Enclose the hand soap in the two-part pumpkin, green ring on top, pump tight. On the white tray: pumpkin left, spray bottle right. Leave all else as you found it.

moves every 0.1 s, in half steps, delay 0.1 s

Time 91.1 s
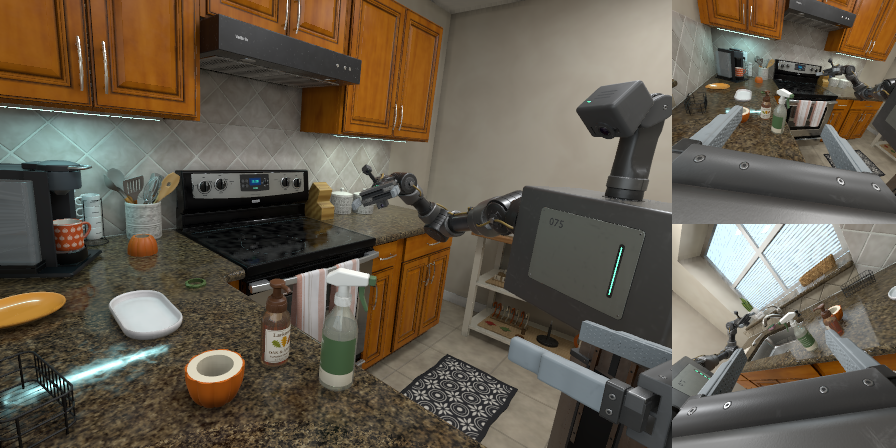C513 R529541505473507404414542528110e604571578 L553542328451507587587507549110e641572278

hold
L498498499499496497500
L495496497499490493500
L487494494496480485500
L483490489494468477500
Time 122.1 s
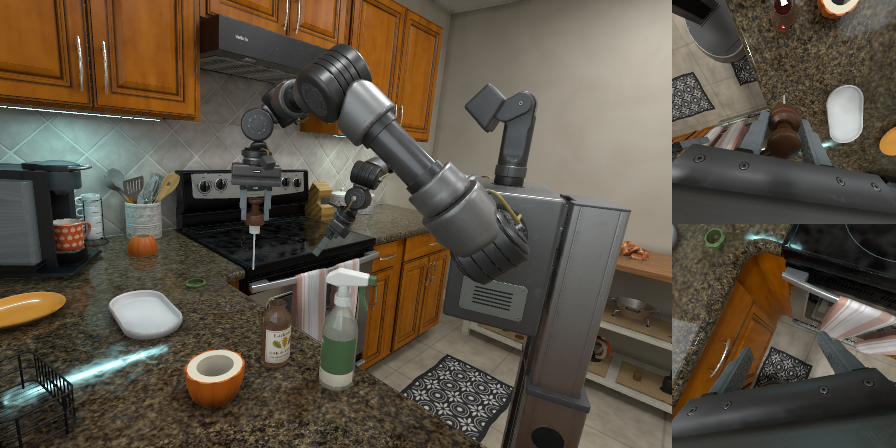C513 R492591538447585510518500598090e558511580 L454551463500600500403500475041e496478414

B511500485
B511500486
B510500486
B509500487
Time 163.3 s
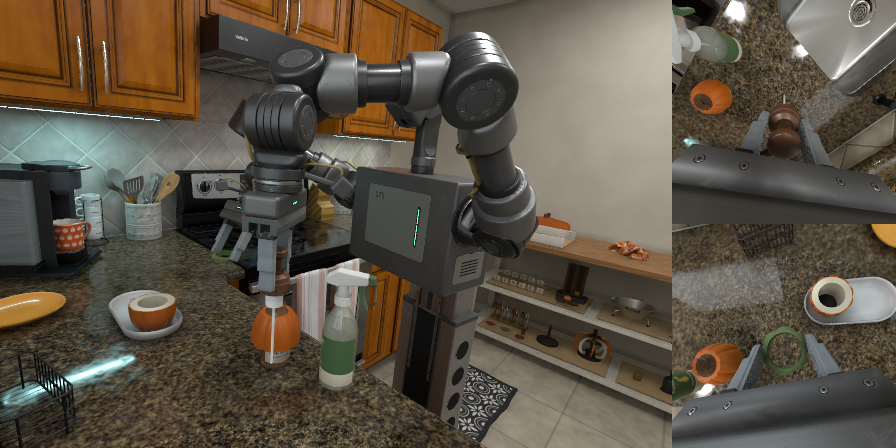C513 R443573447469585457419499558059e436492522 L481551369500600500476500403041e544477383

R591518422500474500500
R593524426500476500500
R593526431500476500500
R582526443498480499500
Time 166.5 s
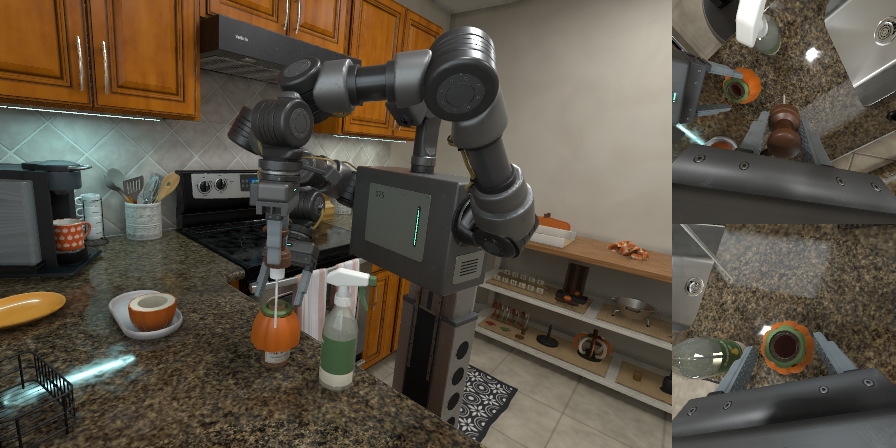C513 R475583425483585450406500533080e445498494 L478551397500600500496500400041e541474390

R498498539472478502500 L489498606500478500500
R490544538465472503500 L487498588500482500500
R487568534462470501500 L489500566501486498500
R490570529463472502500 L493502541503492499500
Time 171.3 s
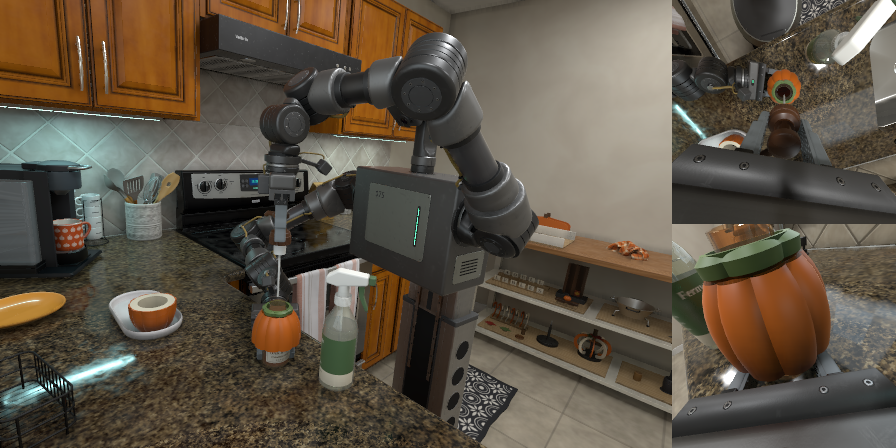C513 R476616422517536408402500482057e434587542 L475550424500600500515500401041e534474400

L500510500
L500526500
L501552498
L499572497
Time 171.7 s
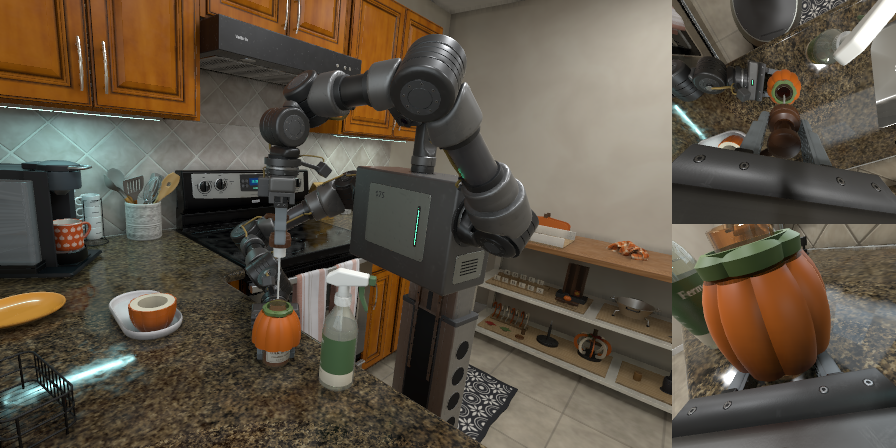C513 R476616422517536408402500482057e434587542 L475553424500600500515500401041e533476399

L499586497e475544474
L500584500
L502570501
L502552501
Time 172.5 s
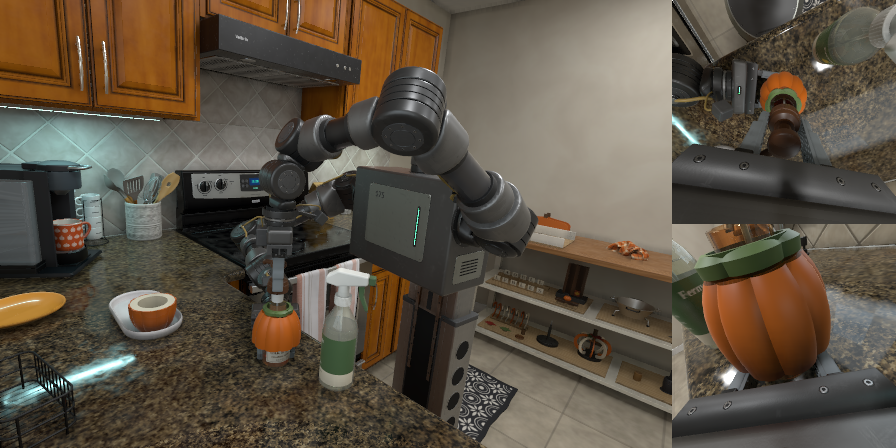C513 R476616422517536408402500482057e434587542 L475577424500600500515500401041e526489392

hold
hold
L500500500
L500504500
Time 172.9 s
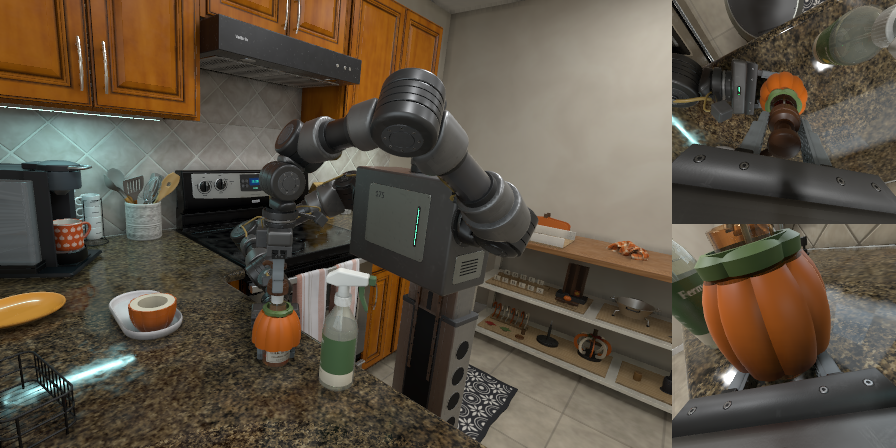C513 R476616422517536408402500482057e434587542 L475577424500600500515500401041e526489392

L500510500
L500512500
L501512498502500501500
L501512498506500501500
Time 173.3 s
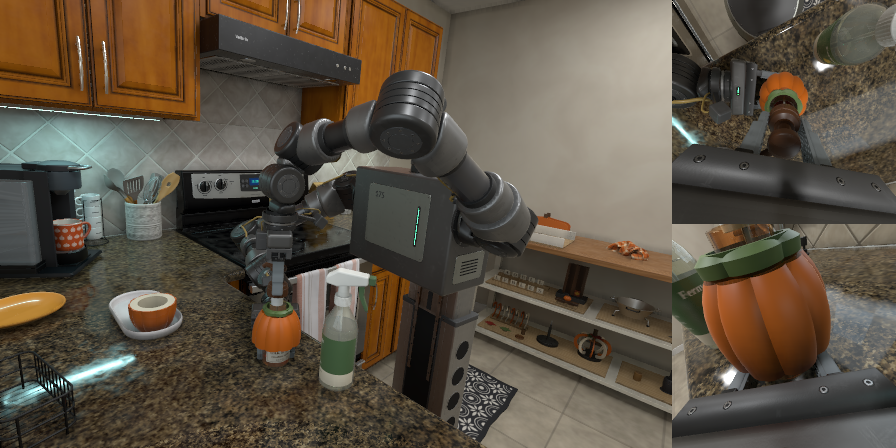C513 R476616422517536408402500482057e434587542 L475578424500600500515500401041e525490391

L502512496510500503500
L502510496513500502500
L502508496513500502500
L500508496513500502500
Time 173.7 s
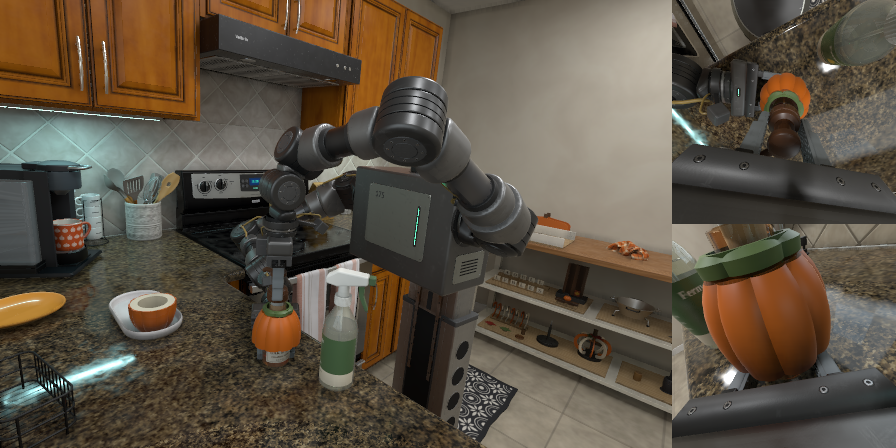C513 R476616422517536408402500482057e434587542 L475581424499600506515506401041e526493387

L500510496510504503500
L500510496505508503500
L499510497503518504500
L498506499500528504500e503494504
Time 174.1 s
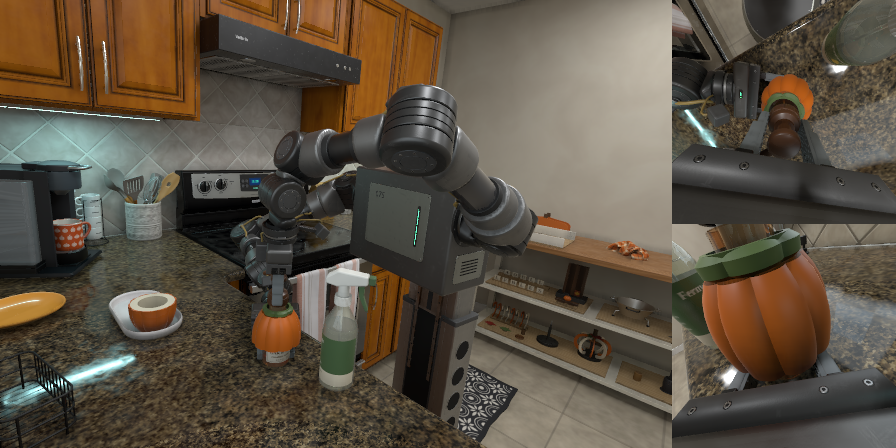C513 R476616422517536408402500482057e434587542 L475582423498599513512514402041e528496382

Re498496499 L500504500499536506500
L499502502497540505500
L499502502497540505500
L498502504497540505500
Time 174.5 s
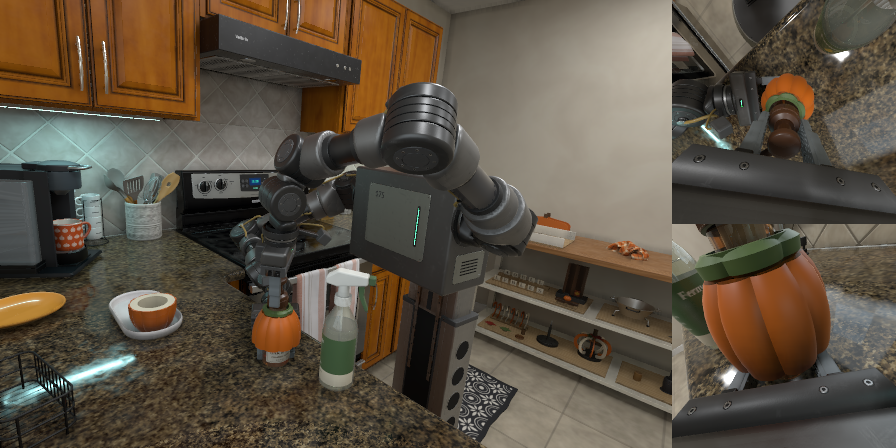C513 R476616422517536408402500482057e434586542 L475583424498599514486514402041e528495383

L499502502495540506500
L499502502491540504500
L499500502489538504500
L499500502487538503500
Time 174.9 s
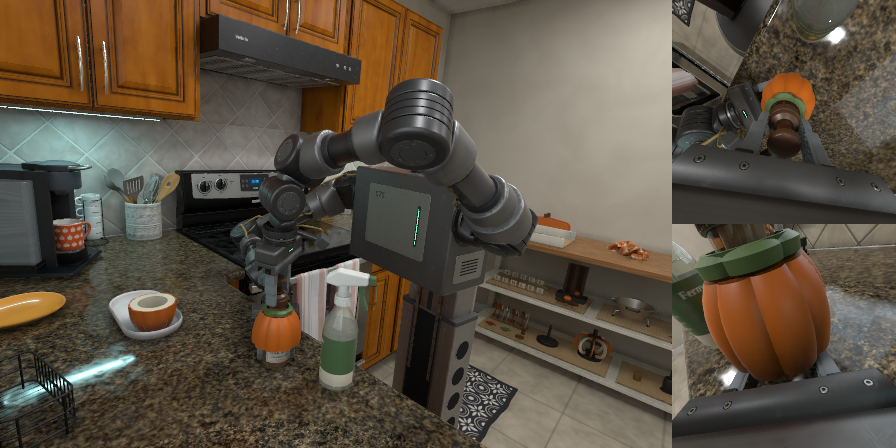C513 R476616422517536408402500482057e434586542 L475584424498599511462510408041e527493385

L500500500488538501500e491478536
L499500497487538500500
L499502497488536501500
L499506497493534501500
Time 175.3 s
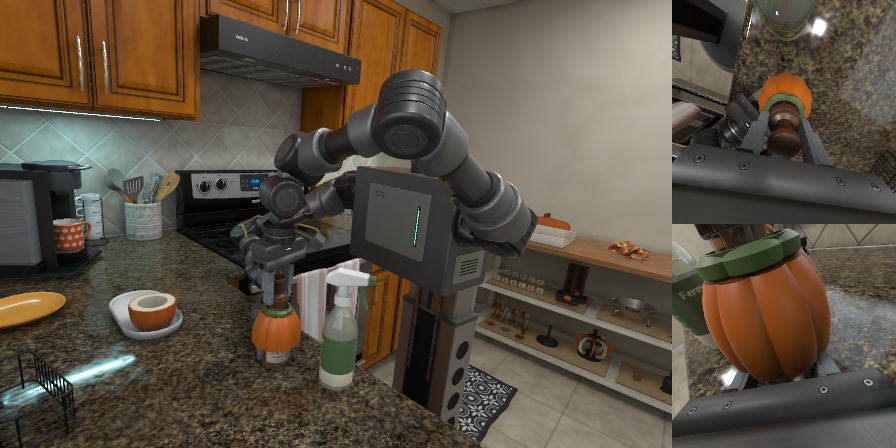C513 R476616422517536408402500482057e434586542 L475584424500600503439503421041e525489392

L499508497497530501500
L500512496498524499500
L499510497499514502500
L499506497
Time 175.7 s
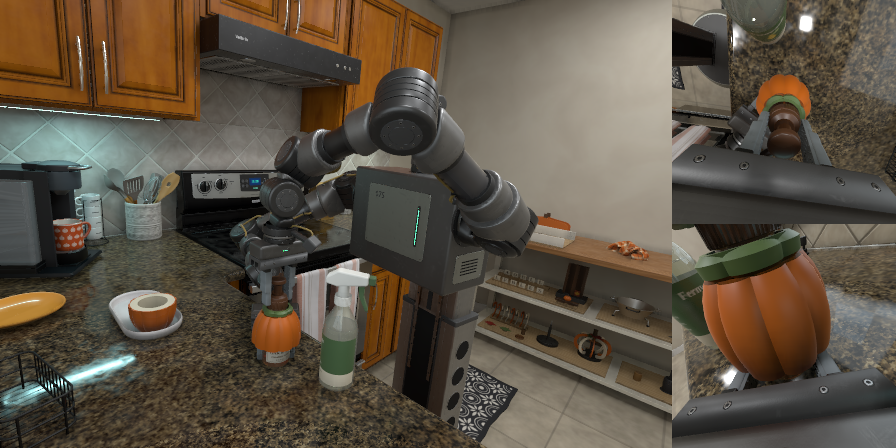C513 R476616422517536408402501482058e433586542 L475585424500600500423501436041e524489394

L499504497499500502500
hold
hold
L499504497499520502500
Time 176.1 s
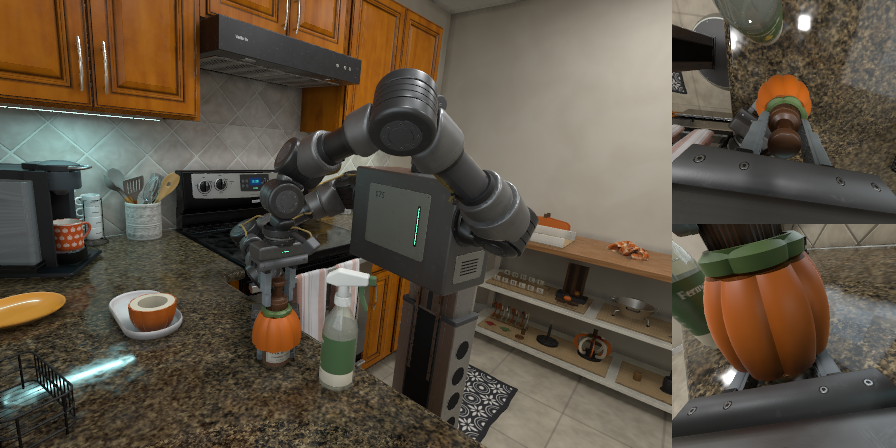C513 R476616422517536408402500482057e434586542 L475585424500600500422501438041e524489394

L497504496499546502500
L497504496499576502500e504486515
L497504496499598502500
L499504497499610502500
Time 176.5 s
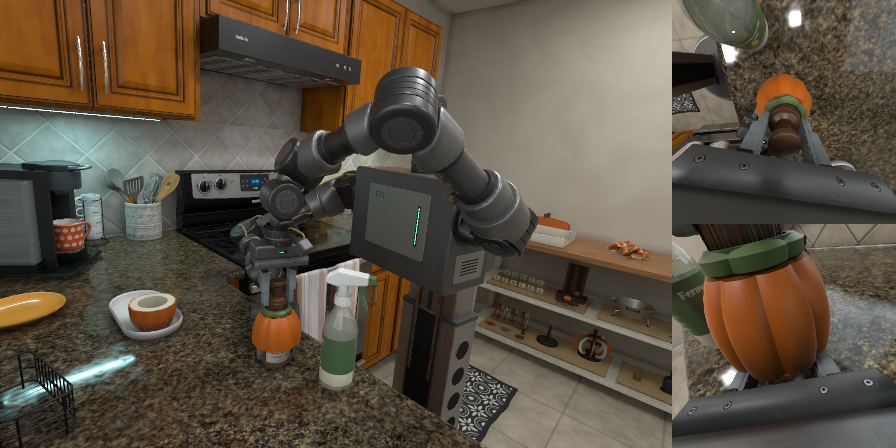C513 R476616422517536408402501482057e433586542 L475585424501600501407501462041e524488395

L499504497499612502500e503480521
L497504496499612502500
L497504496499612502500
L497504496497612501500
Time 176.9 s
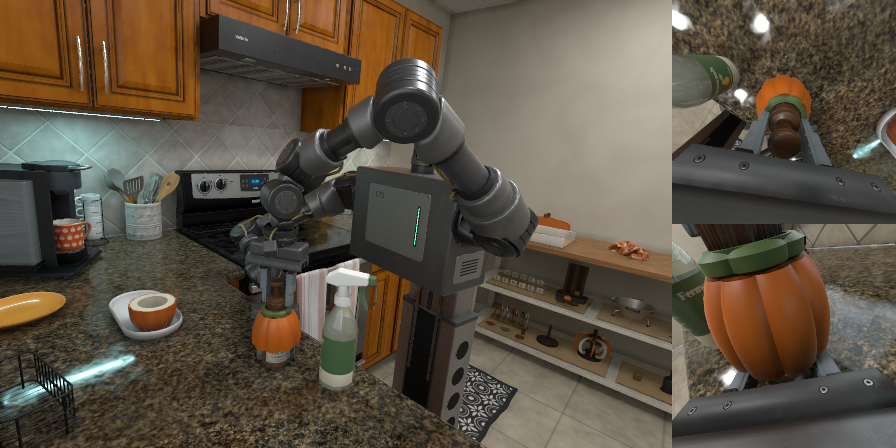C513 R476616422517536408402501482057e433586542 L475586424500600501407500537041e525484399

L497504496499612502500e499494511
L497504496499612502500
L497504496499612502500e498502499
L497504496498614504500
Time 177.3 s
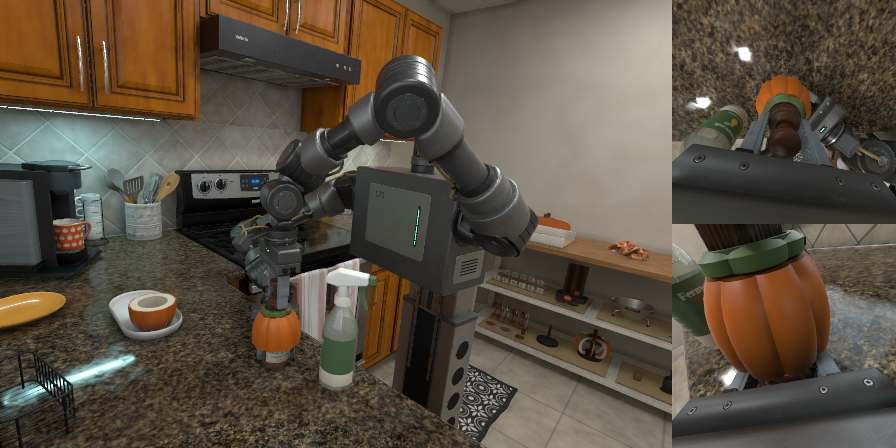C513 R476616422517536408402501482057e434586542 L475586424501600501460499592041e526482401

L497504496498612504500e496506498
L496504498496612503500
L496504498496612503500e496506498
L496504498499612502500
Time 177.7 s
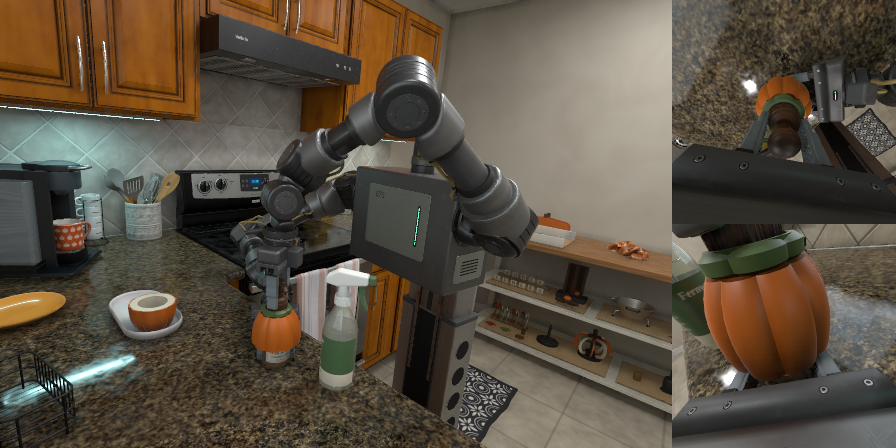C513 R476616422517536408402500482057e434586542 L475586424501600501536499593041e526482401

L497504496499612502500e498504499
L497504496498612504500
L496504498498612504500e496504498
L496504498498612504500
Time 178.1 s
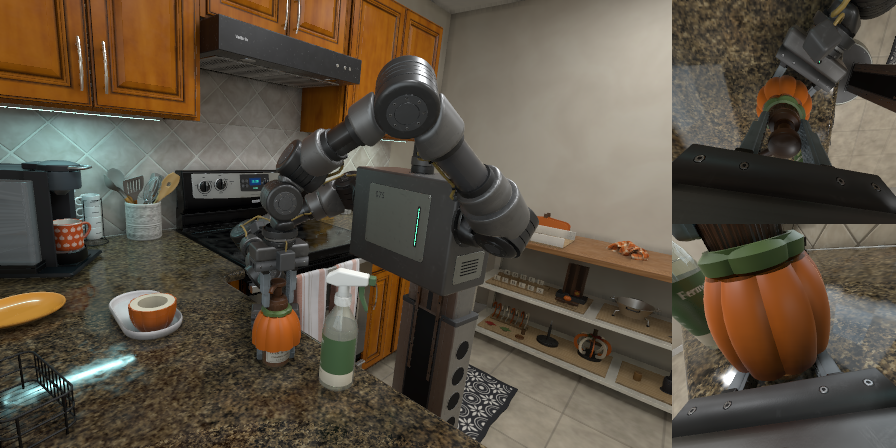C513 R476616422517536408402500482057e434587542 L475586424501600501591499541041e526482401

L496504498498614504500e497502501
L496504498498614504500e499502502
L496504498498610504500
L496504498499590502500
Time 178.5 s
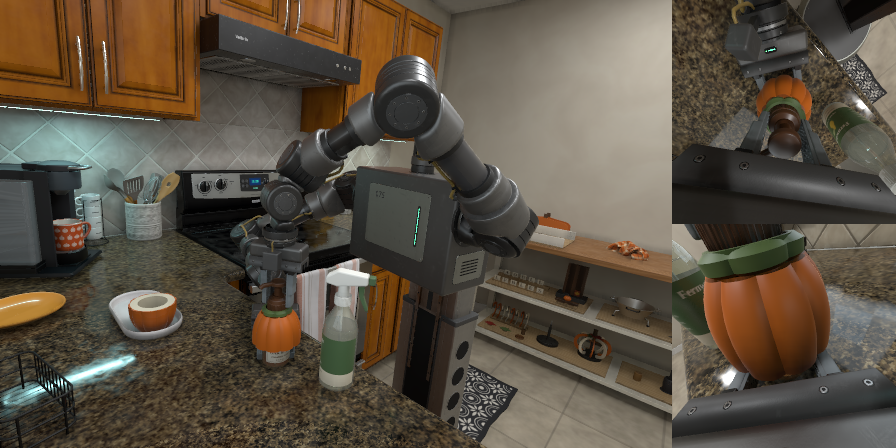C513 R476616422517536408402500482057e434586542 L475586424501600501593500464041e525482401

L496504498499566502540
L498504499499536502540
L498504499498514504540
L500502500499502502538
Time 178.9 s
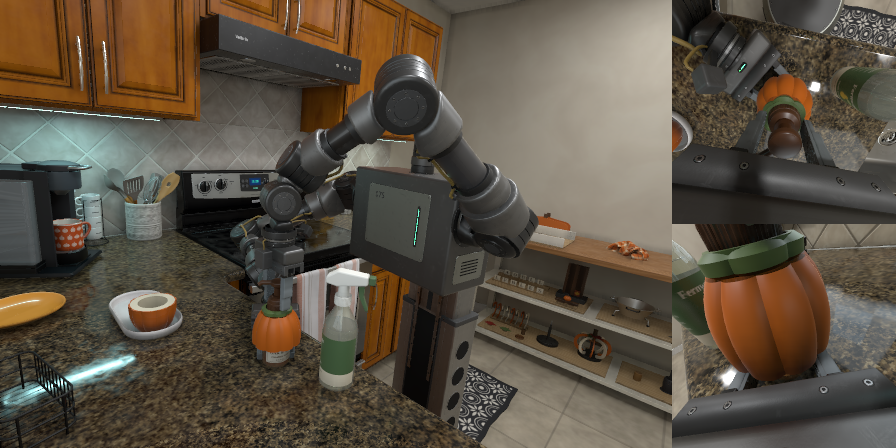C513 R476616422517536408402500482057e434586542 L475587424501600500566500425055e525481404

hold
hold
hold
hold
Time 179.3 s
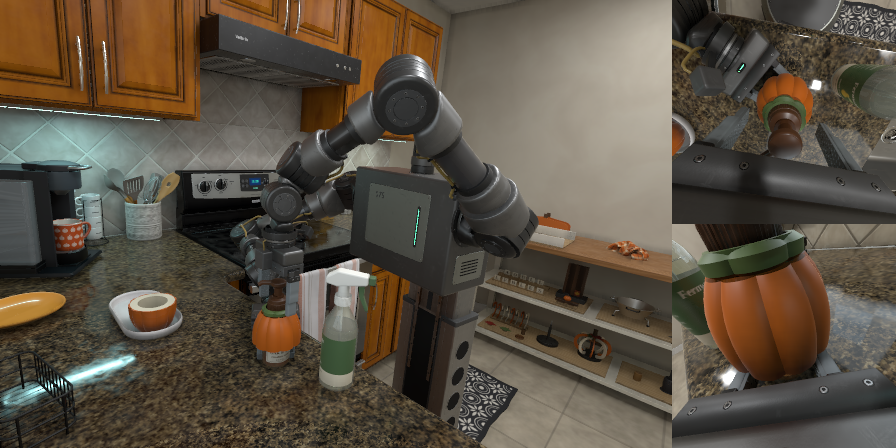C513 R476616422517536408402500482057e434586542 L475587424500600500565500424093e525481404

L501498498500496500500
L501498498500480500500
L500500500500456500500
L502500501500428500500
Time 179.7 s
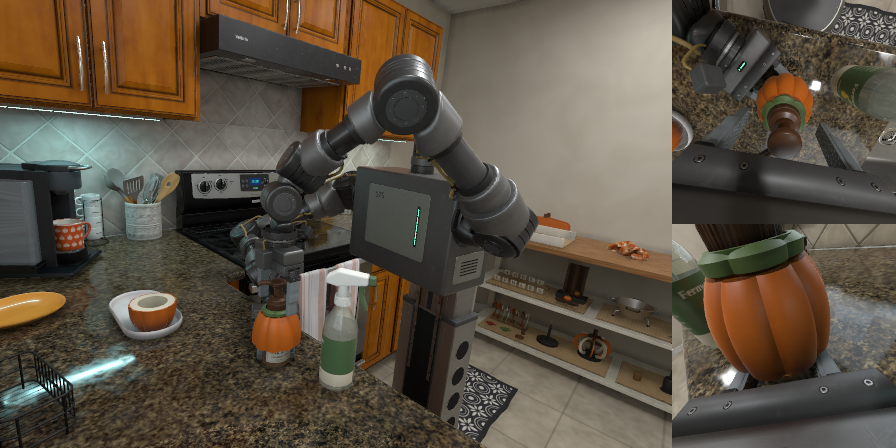C513 R476616422517536408402500482057e434586542 L475587424500600500569500428093e526481403

L500500500500406500500
L500498500500394500500
L500500500500392500500e497514483
L500498500499392502500
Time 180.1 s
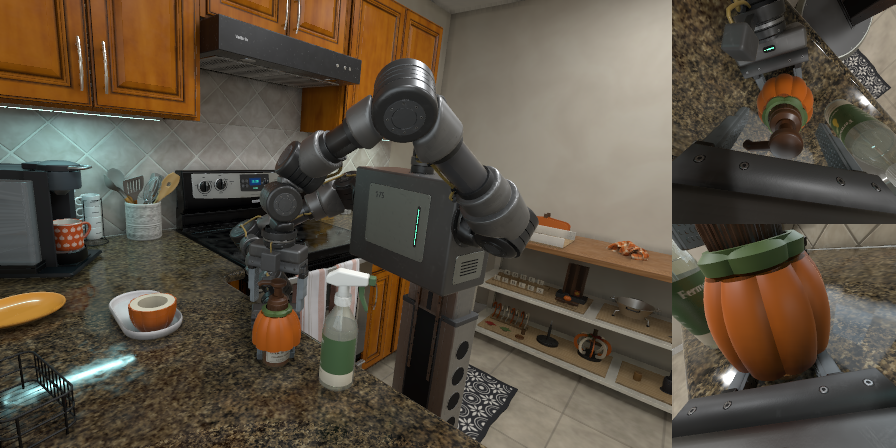C513 R476616422517536408402500482057e434586542 L475587424500600500598500479093e525484399

L501500503500392500500
L502500501500392500500
L500500500500394500500
L500498500500392500500
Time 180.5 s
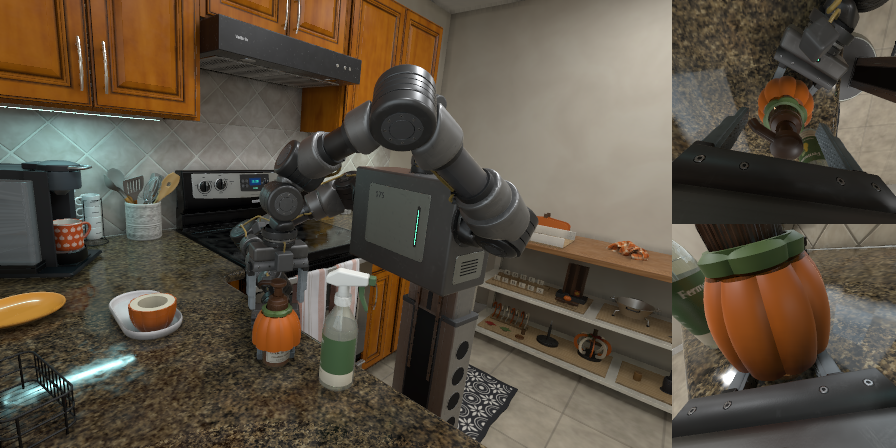C513 R476616422517536408402500482057e434586542 L475587424500600500586500552093e524488396

L502498501500392500500e496516487
L502500501500392500500
L500500500500392500500
L500500500500392500500
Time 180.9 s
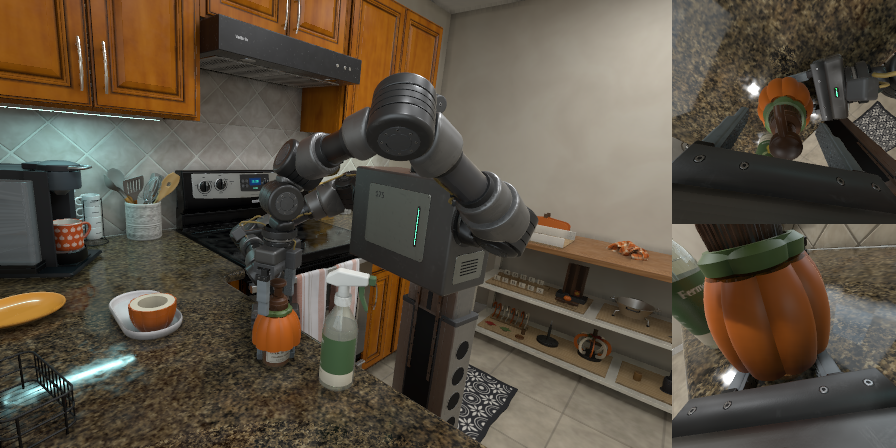C513 R476616422517536408402500482057e434586542 L475586424500600500527500596093e523491392

L500498500500392500500
L500498500500392500500e497514492
L500498500500392500500
L502500501500392500500
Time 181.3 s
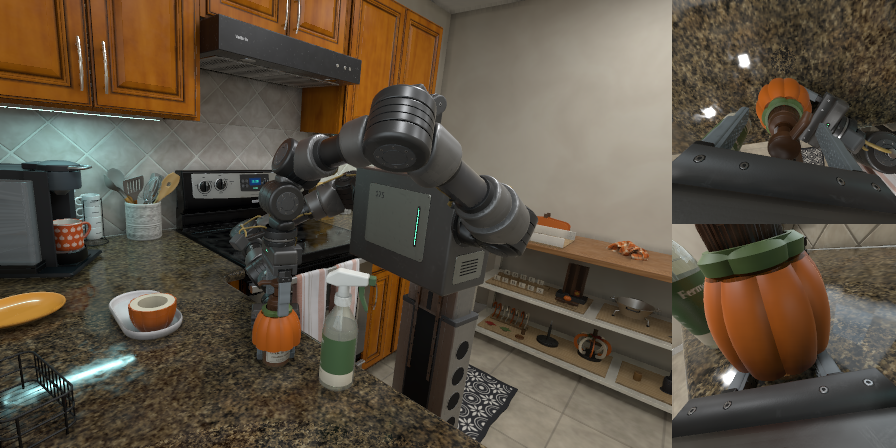C513 R476616422517536408402500482057e434586542 L475586424500600500453500588093e523495389

L502500501500392500500
L500500500500392500500e499500502
L500500500500392500500
L500498500500392500500e497502501
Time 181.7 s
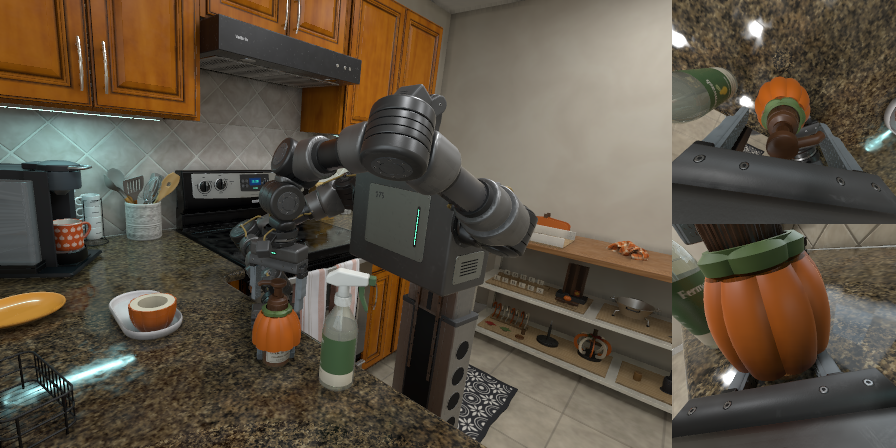C513 R476616422517536408402500482057e434586542 L475586424500600500405500532093e522498388

L500498500500390500476e499498502
L500498500500392500500e500494504
L502500501500396500500
L503500499500412500500e502498501
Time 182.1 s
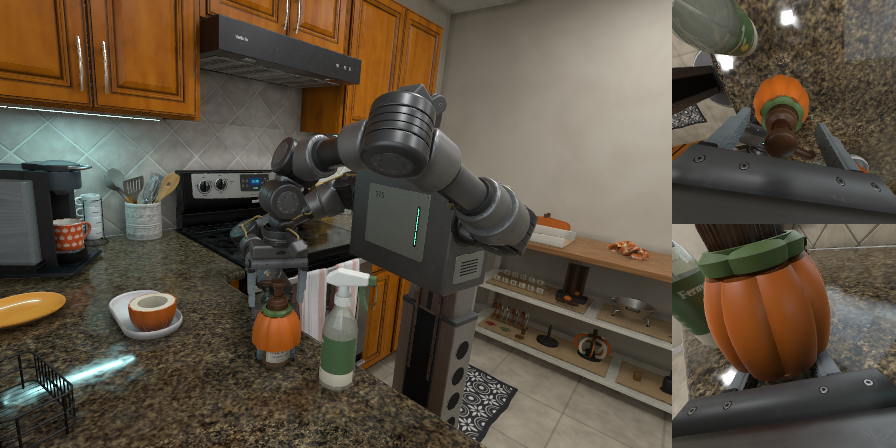C513 R476616422517536408402500482057e434586542 L475586424500600500413500450075e522498388

L501500498500436500500e502490505
L500498500500464500500
hold
hold
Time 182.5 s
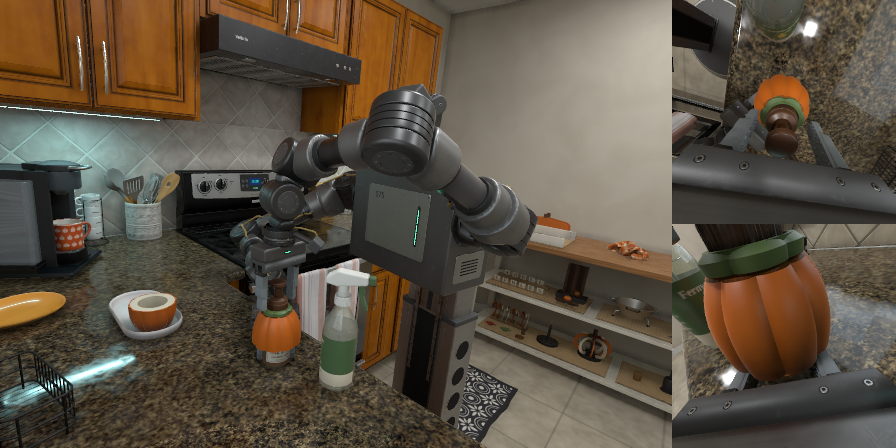C513 R476616422517536408402500482057e434586542 L475586424500600500438499421069e522497389

L501500498500502500460
L500500500500502500460
L500500500500500500460
L500500500500500500460
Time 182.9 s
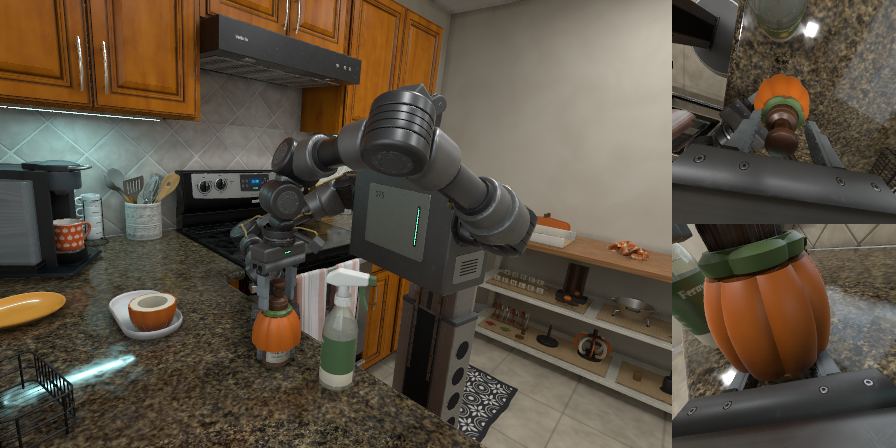C513 R476616422517536408402500482057e434586542 L475586424500600500439500421054e522497389

L499500497500500500460
L499500497500500500490
L499500497500500500490
L499500497500500500490
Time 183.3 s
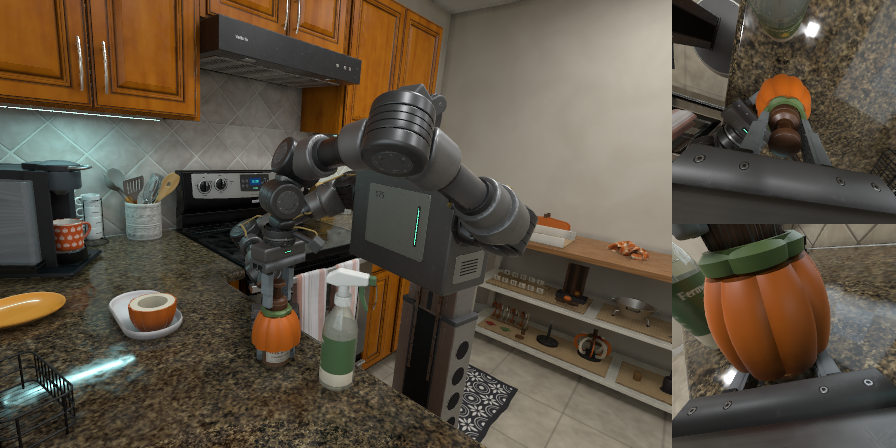C513 R476616422517536408402501482057e433586542 L475586424500600500439500421041e522497388

hold
hold
hold
hold
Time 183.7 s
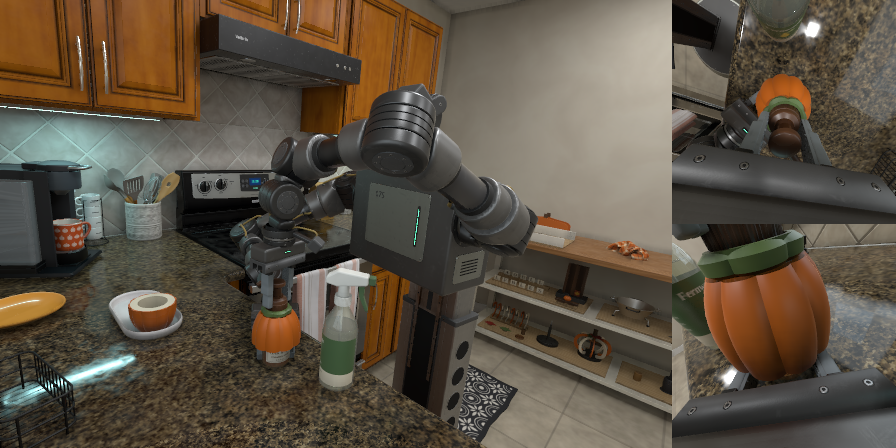C513 R476616422517536408402501482057e433586542 L475586424500600500439500421041e522497388

L501500498499520502500
L501500498499544502500
L499500497500572500500
L499500497498592499500e504480515
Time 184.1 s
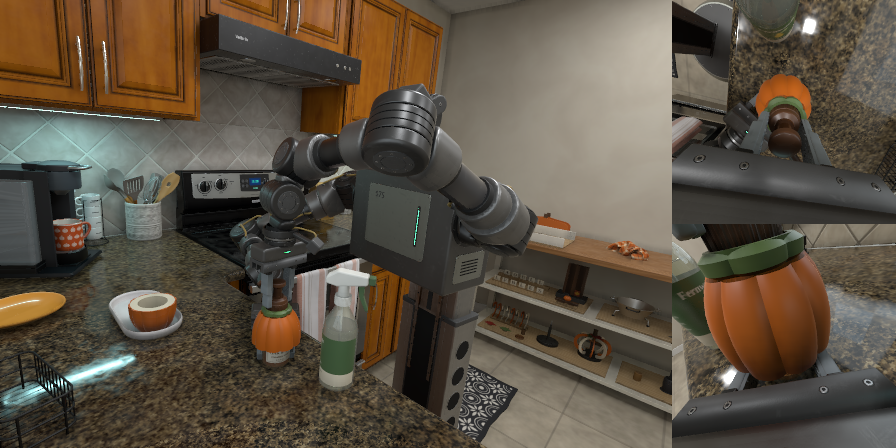C513 R476616422517536408402500482057e433586542 L475586424500600500429500430041e523497388

L499500497498602499500
L499500497497606501500
L499500497497608501500e504476518
L499500497497606501500
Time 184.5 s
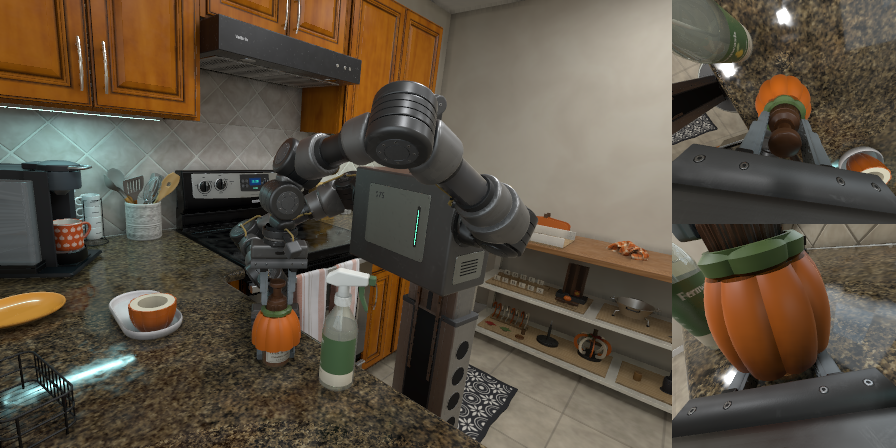C513 R476616422517536408402501482057e433586542 L475586424500600501401500489041e523494390

L499500497497606501500
L499500497497606501500
L497500496497606501500e504476524
L497500496497606501500
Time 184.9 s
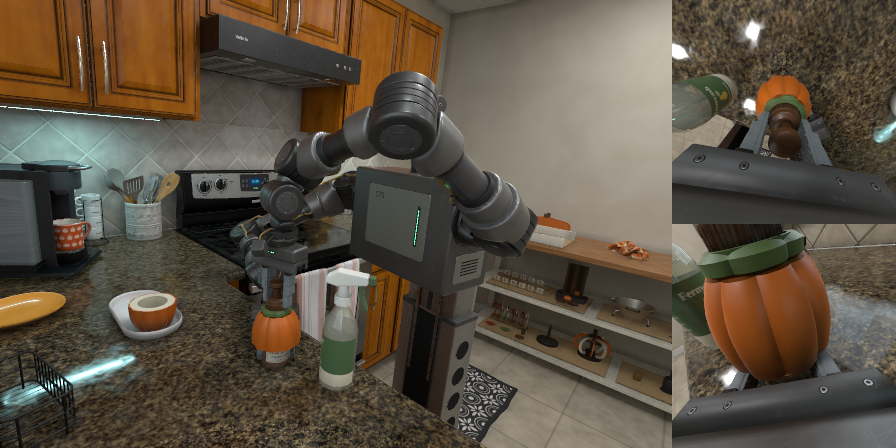C513 R476616422517536408402501482057e434586542 L475586424500600501419499559041e524490393

L499500497497608501500
L499500497497606501500
L497500496497606501500e503478526
L497500496496608503500
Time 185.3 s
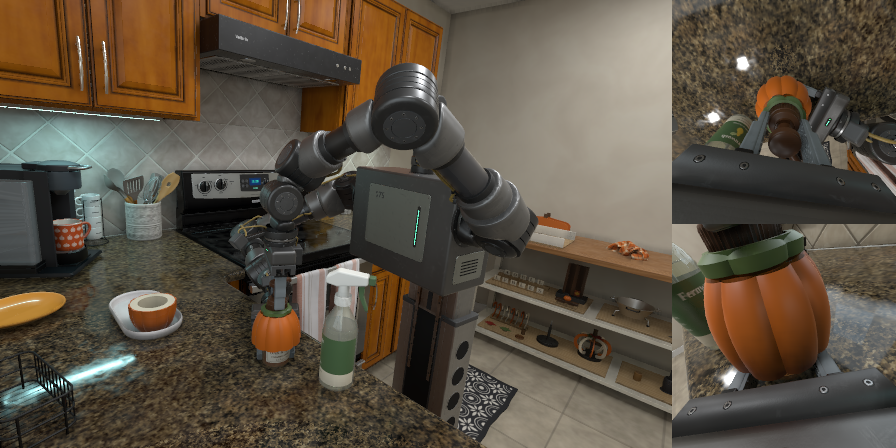C513 R476616422517535408402501482057e434587542 L475586424500600502478499598041e525486396

L497500496496606503500
L497500496496606503500
L497500496496606503500e500492513
L497500496496604503500
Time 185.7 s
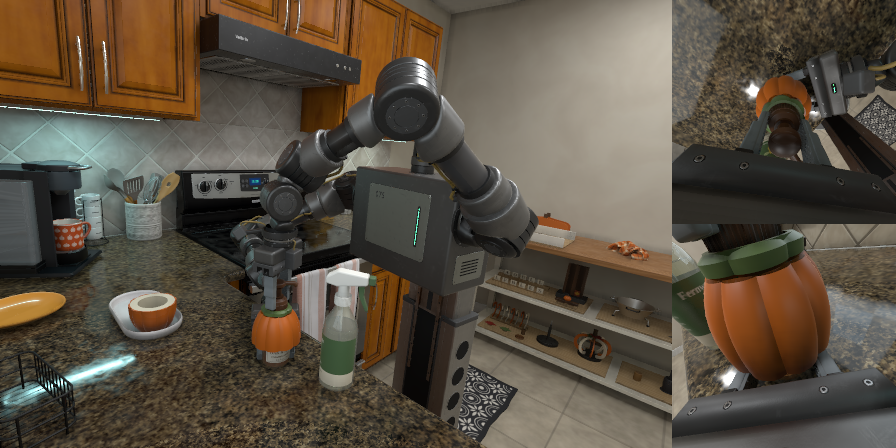C513 R476616422517535408402500482057e434587542 L475586424501600502549498587041e525483400

L497500496496588503500e499500502
L498500499498572504500
L498500504499546502500
hold
